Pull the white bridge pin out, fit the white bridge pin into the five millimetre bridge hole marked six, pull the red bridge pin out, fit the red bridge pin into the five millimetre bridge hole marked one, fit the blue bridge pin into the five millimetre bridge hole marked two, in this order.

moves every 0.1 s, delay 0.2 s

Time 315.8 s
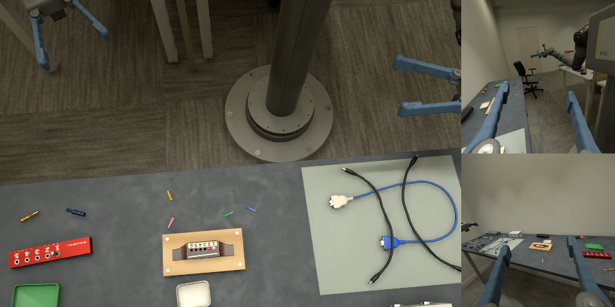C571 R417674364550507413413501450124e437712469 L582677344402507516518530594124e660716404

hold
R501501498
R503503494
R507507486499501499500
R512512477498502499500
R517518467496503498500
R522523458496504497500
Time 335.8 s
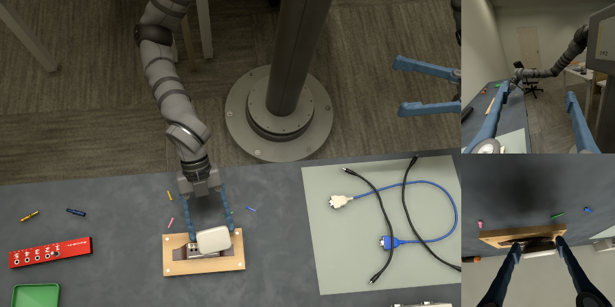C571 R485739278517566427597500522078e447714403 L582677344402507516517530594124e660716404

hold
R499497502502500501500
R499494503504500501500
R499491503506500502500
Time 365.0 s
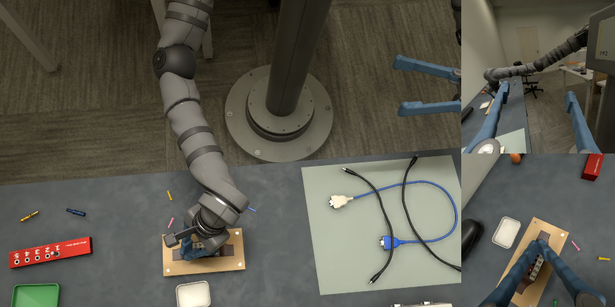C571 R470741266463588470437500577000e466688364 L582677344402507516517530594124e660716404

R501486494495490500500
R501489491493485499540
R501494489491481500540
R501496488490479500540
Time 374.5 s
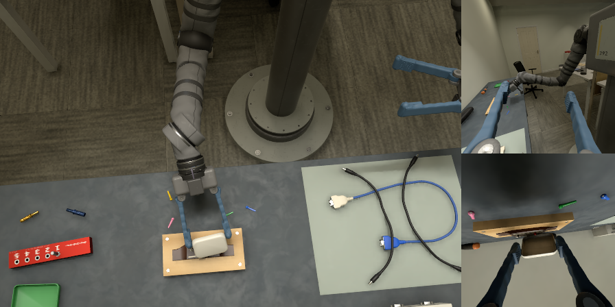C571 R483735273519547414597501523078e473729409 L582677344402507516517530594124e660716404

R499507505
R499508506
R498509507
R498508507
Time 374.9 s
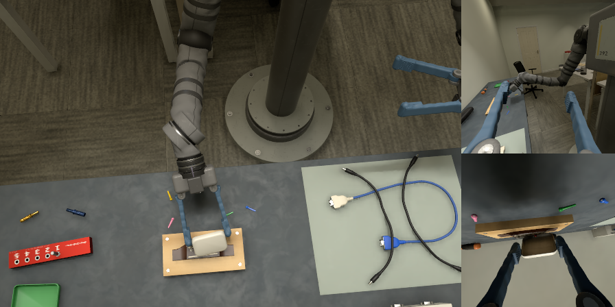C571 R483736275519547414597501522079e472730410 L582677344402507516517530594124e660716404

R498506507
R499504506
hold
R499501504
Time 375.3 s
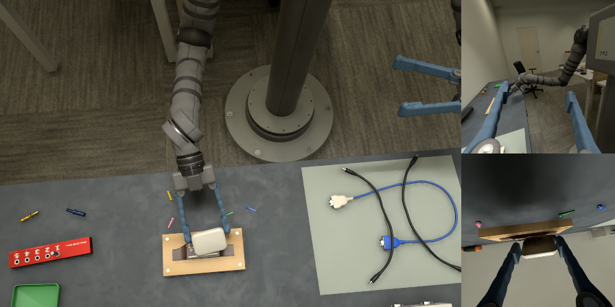C571 R482738277520547414597500522079e472731413 L582677344402507516517530594124e660716404

hold
hold
R499498504502500501500
R499495504503500501500
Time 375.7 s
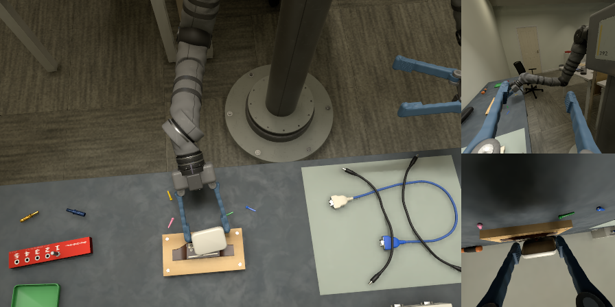C571 R482738277520548414597500522078e472731413 L582677344402507516517530594124e660716404

R499493504504500501500
R499491505503500501500
R499491505502500501500
hold
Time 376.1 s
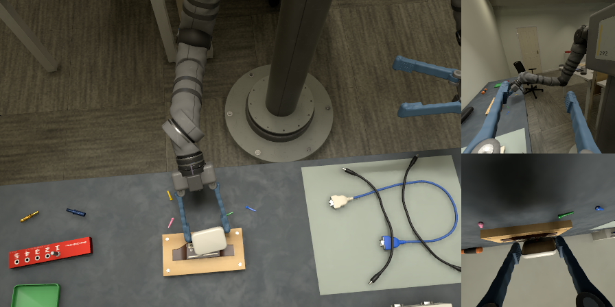C571 R482738277519552417597500522078e472730411 L582677344402507516517529594124e660716404

hold
hold
R499495502504500501500
R500495500509500502500
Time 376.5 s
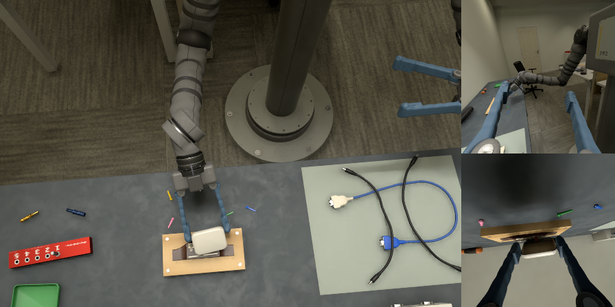C571 R482737277519553417597500522078e472730411 L582677344402507516518529594124e660716404

R500496499512500503500
R500498498512500503500
R499498499508500502500
R499497501
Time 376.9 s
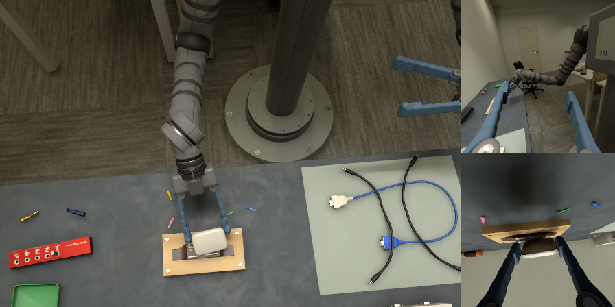C571 R482737277518561423597500522078e471728406 L582677344402507516518530594124e660716404

R499495502502500501500
R499493503
R499492503
R499491503
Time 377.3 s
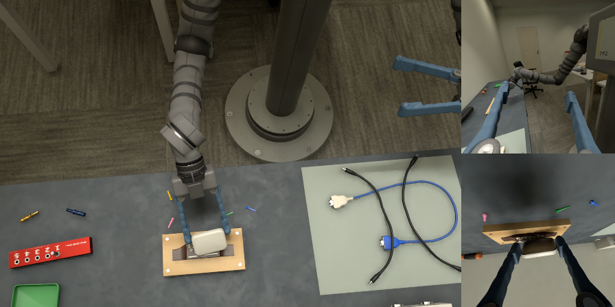C571 R482736276517566427597500523078e471726401 L582677344402507516517530594124e660716404

hold
hold
hold
hold
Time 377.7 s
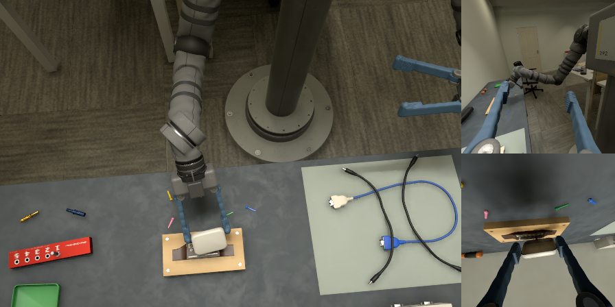C571 R482735277517566427597501523078e471725401 L582677344402507516518530594124e660716404

hold
R499498502
R499499502
R499501501
R500502500500500500500
R500501498
R501499496
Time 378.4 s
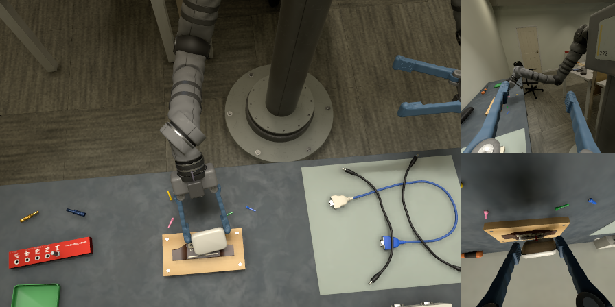C571 R482735277517566427597501523078e471725401 L582677344402507516518530594124e660716404

R501492494500499501500e504496491
R501485493499497503500
R500482492496492510500
R498483490494486518500
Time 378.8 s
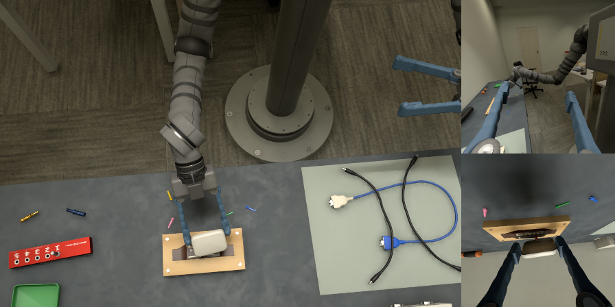C571 R483733275517566427597501523078e471725400 L582677344402507516517530594124e660716404

R496487488491480526500
R494490486489475531500
R494492486487472534500
R494492486487471535500
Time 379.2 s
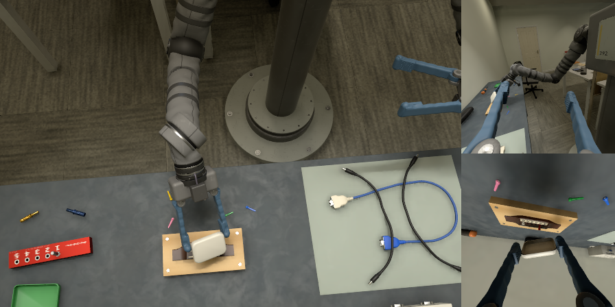C571 R482728272515564425589525539078e467722397 L582677344402507516517530594124e660716404

R495492486487471535500
R495492486487472535500
R495493486487472535500e474482497
R495493486487471535500e476481496
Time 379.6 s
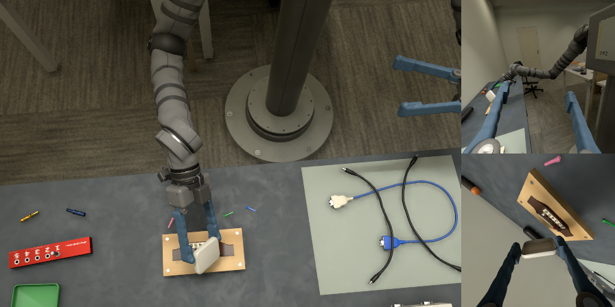C571 R480725267515559421553563557078e456716396 L582677344402507516517530594124e660716404

R495495485487472536500
R495498485488473537500
R495503484488474538500
R494508483489475539500
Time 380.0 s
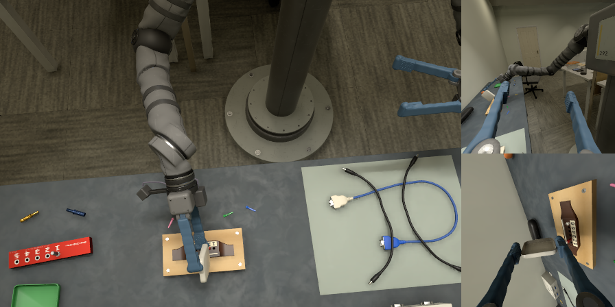C571 R478723261518554418494584554078e446707393 L582677344402507516517530594124e660716404

R494513482490477540500
R495514481490478541500
R495514481490478541500
R495514481490478541500
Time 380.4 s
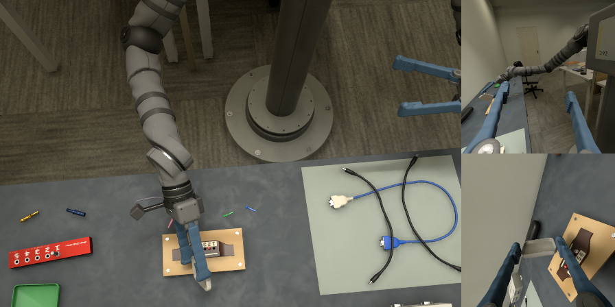C571 R476726255517553417448577538078e443702390 L582677344402507516518530594124e660716404

R495515481490478541500
R495515482490478540500
R495516482490479539500e505489486
R495517484491480536500e506490487
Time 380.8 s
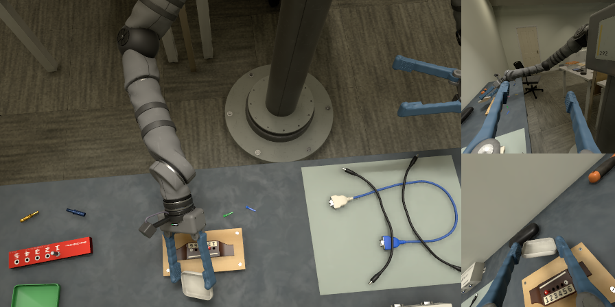C571 R475731249514550415411544512078e442696385 L582677344402507516518530594124e660716404

R497520487493485527500
R498522492496490518500
R499523498498495509500
R499522502
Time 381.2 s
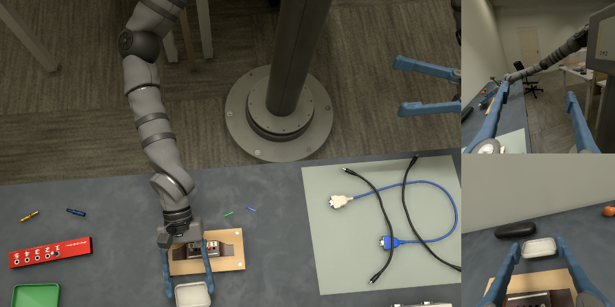C571 R473738243513547413401506488078e444693381 L582677344402507516518530594124e660716404

R499519505
R499517505
R499515503
R500511501
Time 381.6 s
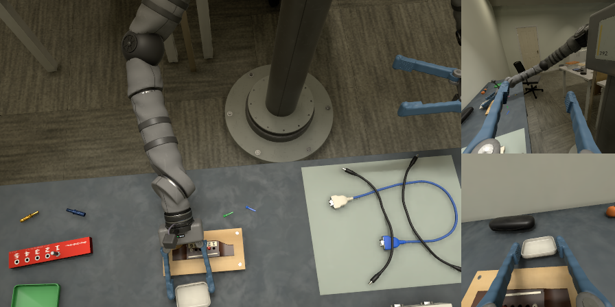C571 R473744244513547413401500485079e446694380 L582677344402507516518530594124e660716404

hold
hold
R500504501
hold
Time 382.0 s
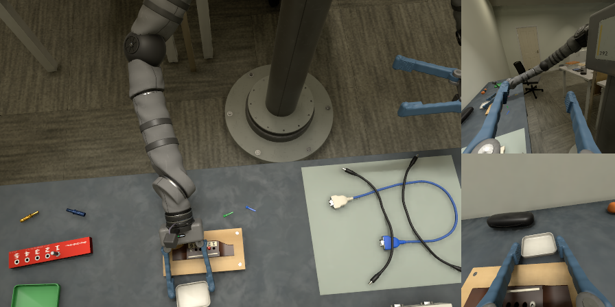C571 R473747244513546412401500485079e447695380 L582677344402507516517530594124e660716404

hold
R500503501501500500519
R500502501
R500501501
R500500501
R499497501
R500493501
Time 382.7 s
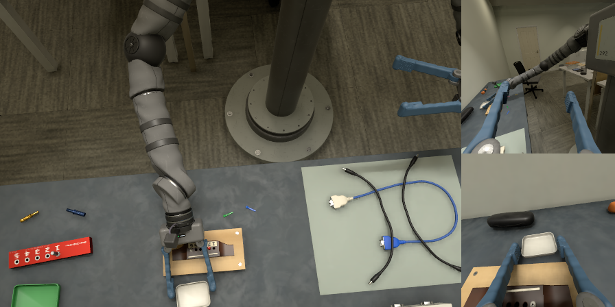C571 R473747244513547413401500485097e447695381 L582677344402507516517530594124e660716404

R500484502
R500476503
R499468505501501500500
R500466507501502500460e487495507
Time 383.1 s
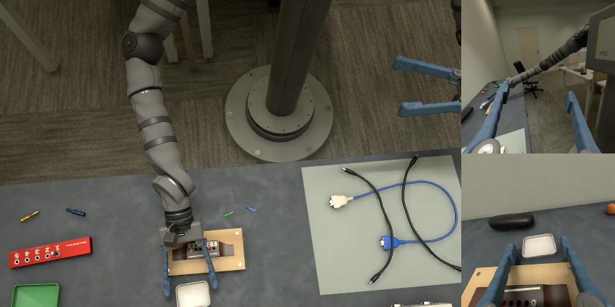C571 R473744245513547413401500485098e446695381 L582677344402507516518530594124e660716404

R502472510504506499460
R504482512506511497460
R506491513509515496500
R507497514510519496460
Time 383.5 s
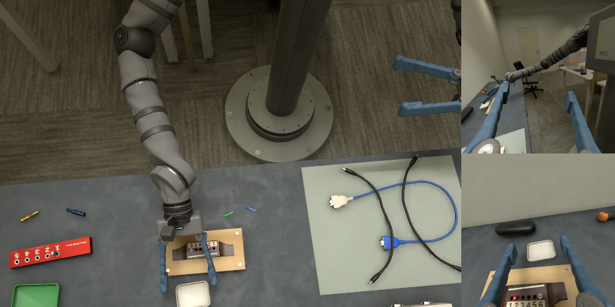C571 R473733248510549414401501489097e441693383 L582677344402507516517530594124e660716404

R507501515512520496460
R507503516512521496460
R507503516512521496460
R508504516512521496464
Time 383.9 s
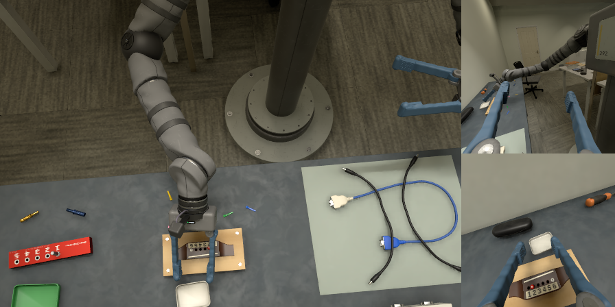C571 R475732253493561421401507514051e447697382 L582677344402507516518530594124e660716404

R508503516513521496500
R508504516513521496500
R508504516513522496500
R509504516513522496500
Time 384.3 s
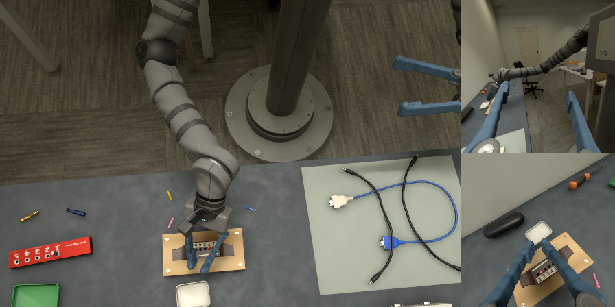C571 R478733258480571432407509536015e453698378 L582677344402507516518530594124e660716404

R509504517513521496500
R509503517513521496500
R509503517512520496500
R509503516512519497500
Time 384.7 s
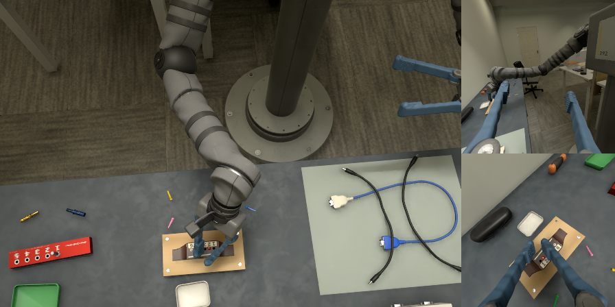C571 R481734265469582452421506561015e468698371 L582677344402507516518530594124e660716404

R507503513509516497500
R505501509507511498500
R503501505504506499500
hold
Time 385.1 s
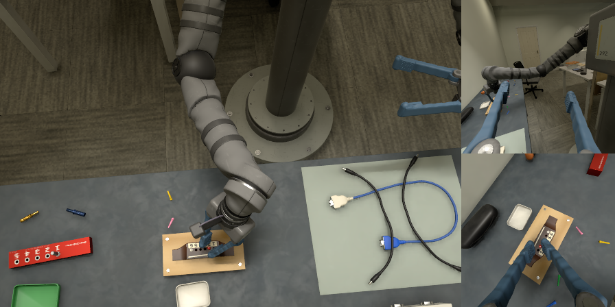C571 R483735269465587467434502575015e476697367 L582677344402507516518530594124e660716404

hold
hold
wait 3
R499503499
R497506498
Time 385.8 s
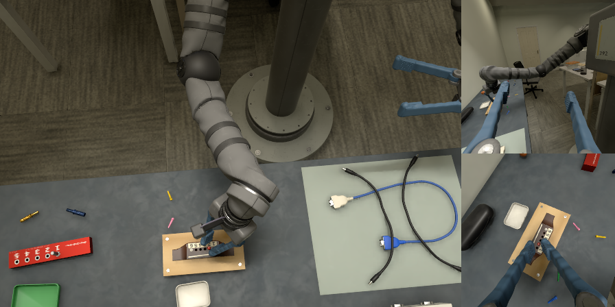C571 R484735270464588470437500577015e479696366 L582677344402507516517530594124e660716404

R495512496
R493515495
R494515495
R495511496
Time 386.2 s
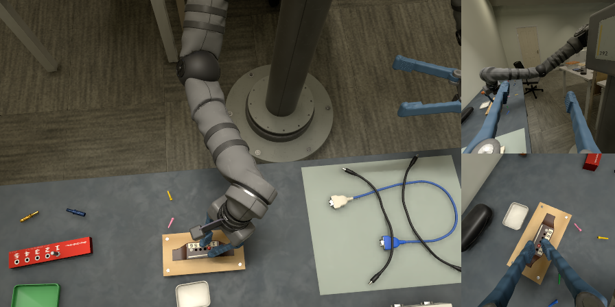C571 R483738269464588471437500577015e479696365 L582677344402507516517530594124e660716404

R497507498
hold
R498503500500500500486
hold
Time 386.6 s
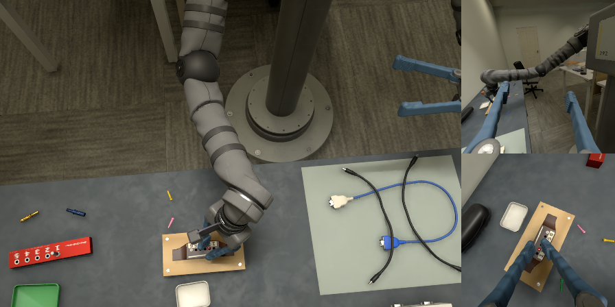C571 R481741268464588470437500577014e478695365 L582677344402507516517530594124e660716404

hold
hold
hold
hold
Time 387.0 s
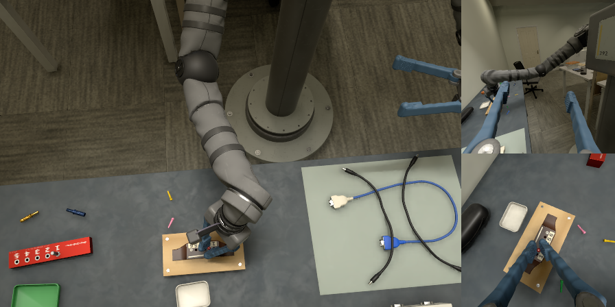C571 R481742268464588470437500577005e478696365 L582677344402507516517530594124e660716404

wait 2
R500498500
R500496500
R500492500
R500488500
R501486500
R502487500
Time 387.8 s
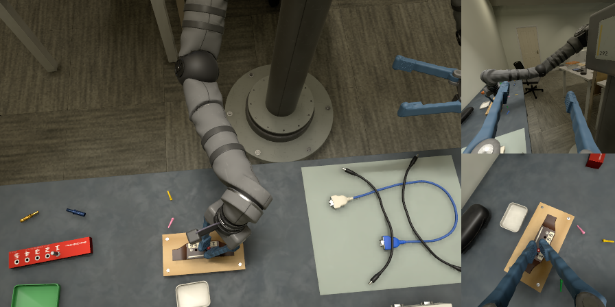C571 R481740268464588470437500577005e478695365 L582677344402507516517530594124e660716404

R506491500
R509497500
R508502500
R505505500
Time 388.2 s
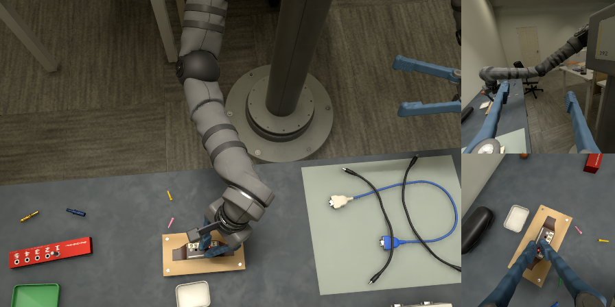C571 R483736268464588470437500577005e479694365 L582677344402507516517530594124e660716404

hold
hold
R500501500
hold
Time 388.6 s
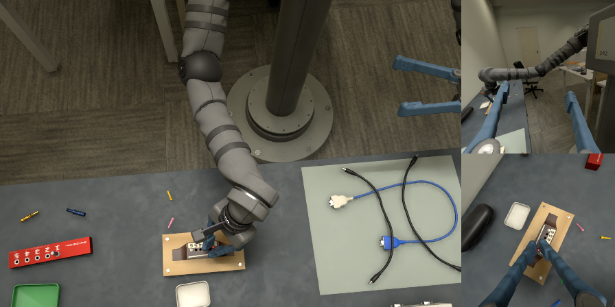C571 R484738268464588471437500577005e480695364 L582677344402507516517530594124e660716404

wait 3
R500502501
R500503501
R500504501
R500503500
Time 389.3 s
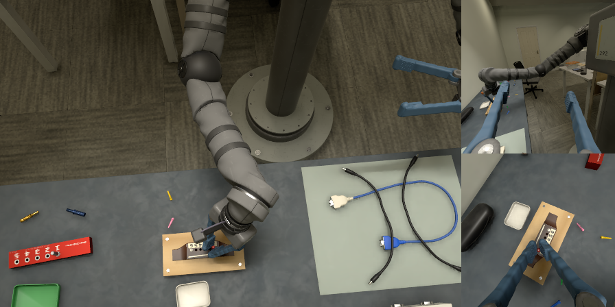C571 R484738268464588470437500577005e480695365 L582677344402507516517530594124e660716404

R500503500
R500503500
R501503500
hold
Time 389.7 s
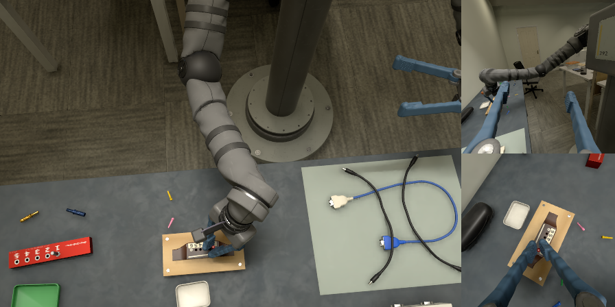C571 R484739268464588470437500577005e480695365 L582677344402507516517530594124e660716404

hold
R500501500
hold
hold
R500500500
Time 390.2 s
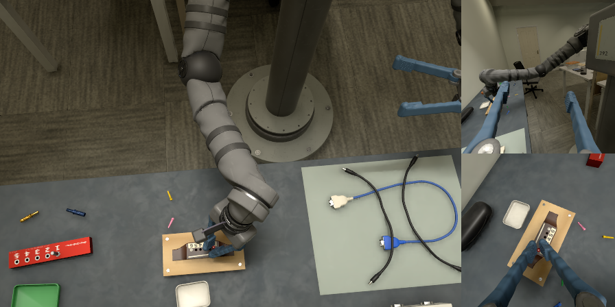C571 R484740268464588470437500577005e480695365 L582677344402507516517530594124e660716404

hold
R500502500
R500505500
R500507500
R500508500
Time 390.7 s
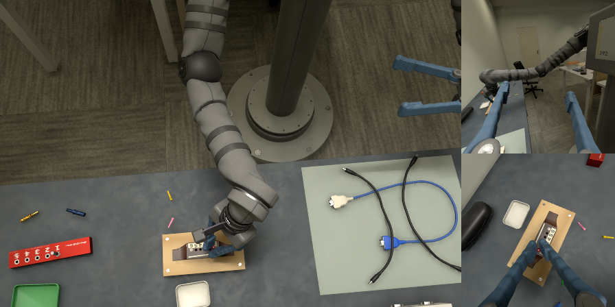C571 R484740268464588470437500577005e480695365 L582677344402507516517530594124e660716404

R500507500
hold
R500501500
R500500500500500500510
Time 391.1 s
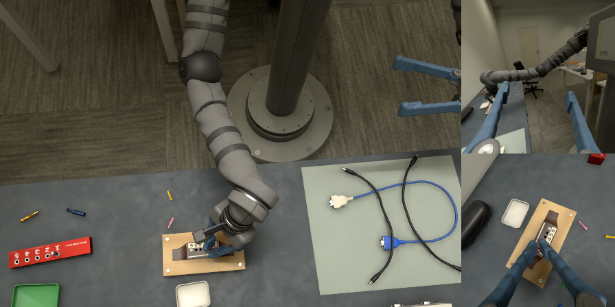C571 R484742268464588470437500577005e480696365 L582677344402507516517530594124e660716404

R500499500500501500507
hold
hold
hold
R501501498
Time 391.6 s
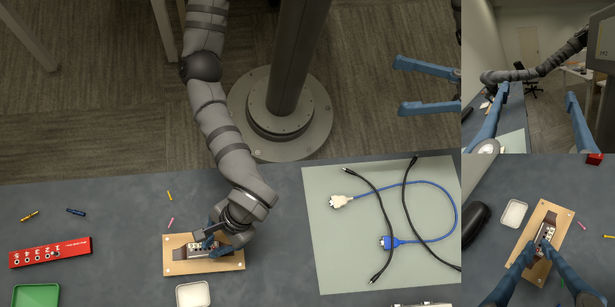C571 R484741269463588471437500578014e480696365 L582677345402507516518530594124e660716404

R500500499
R500496498
R500491497
R499486496
R499486498
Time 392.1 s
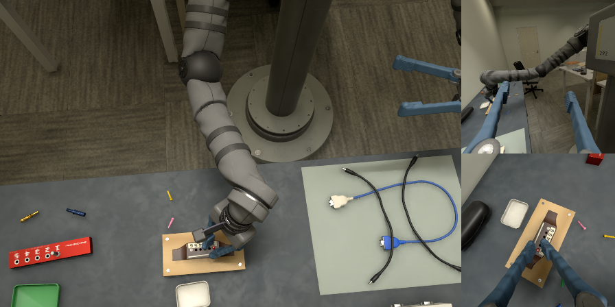C571 R484741268464588471437500578012e480696365 L582677344402507516517530594124e660716404

R499489499
hold
hold
R500500500500500500487
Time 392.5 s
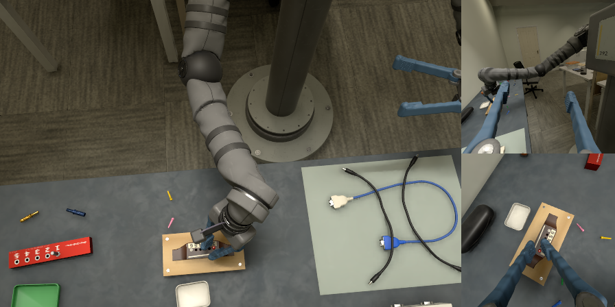C571 R483737267464588471437500578013e480694364 L582677344402507516517530594124e660716404

hold
hold
hold
hold
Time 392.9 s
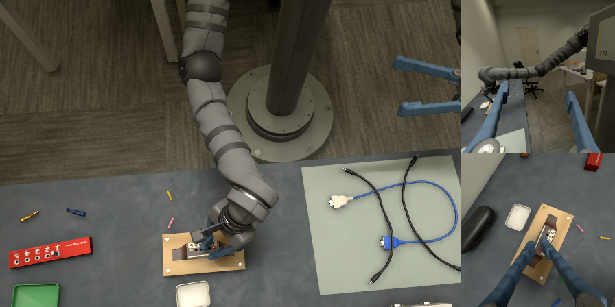C571 R483736267464588471437500578011e480694364 L582677344402507516518530594124e660716404

R500501500
R500503499
R500506500
R500509500
R500510500
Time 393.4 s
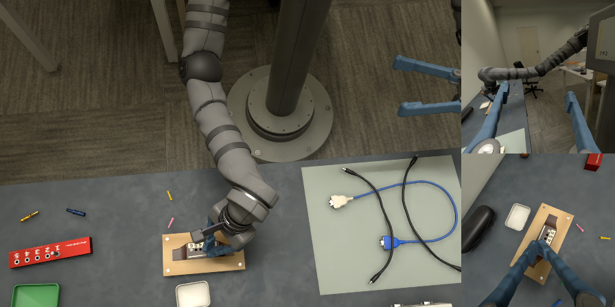C571 R483737267464588471437500578000e480694364 L582677344402507516517530594124e660716404

R499511500
R500511500
R500514500
R500514501
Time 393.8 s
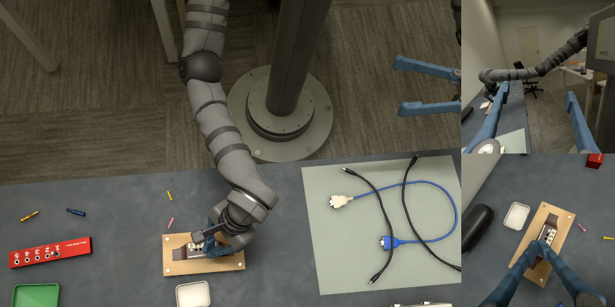C571 R483739267464588470437500578000e480695364 L582677344402507516517530594124e660716404

R500512500
hold
hold
hold
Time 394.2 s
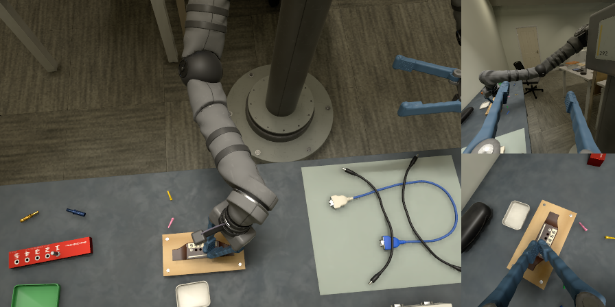C571 R483741267463588470437500578000e480695365 L582677345402507516517530594124e660716404

R500506501
R500501501500500500522
R502494503500502498500
R505487507500506496500
R512484513499514491500
R518489521499522486500
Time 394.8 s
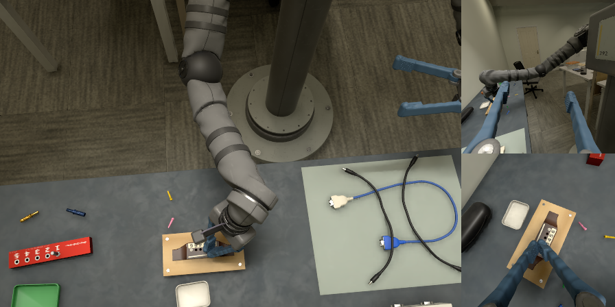C571 R484740268464589471438501579003e480695365 L582677344402507516517530594124e660716404

R523496527500529482500
R526501530501534481500
R527502531502536481500
R528503532503537482500
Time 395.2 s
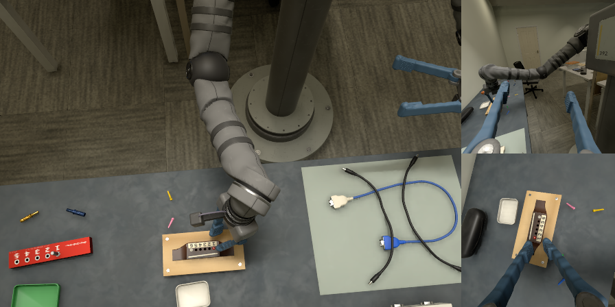C571 R490737275473594478461511592022e484698366 L582677344402507516518530594124e660716404

R528503533505537483500
R528504533506537484500
R526506531507535486500
R522509527508532489500
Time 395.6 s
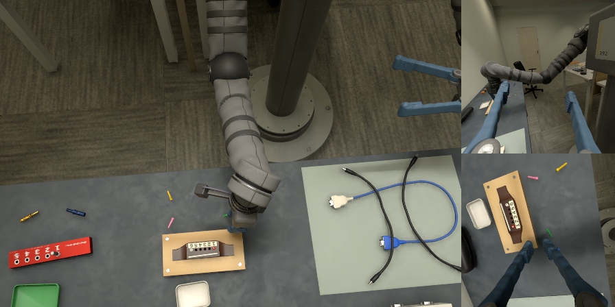C571 R500737286488599489506512599022e496704369 L582677344402507516518530594124e660716404

R516516520506523492500
R511521513505515496500
R505521506
R503517502501503499500
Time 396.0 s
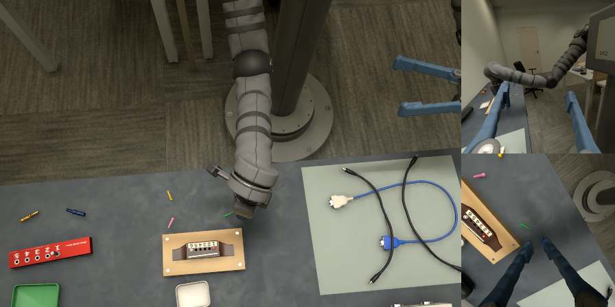C571 R507741294499600498541502591022e511706373 L582677344402507516518530594124e660716404

hold
hold
hold
R500500500
